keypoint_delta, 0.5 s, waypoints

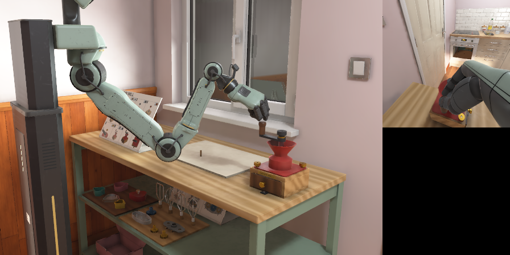R 276 307 1480, 42 82 39, 68 0 -74, 0, tips 20 43 148, 22 67 150, 8 52 89, -13 49 79. Base. Camera 573, 0 23 97, 100 0 0

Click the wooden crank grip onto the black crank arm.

R500517500t500501500i499502501m500500500r500500500 B500500500
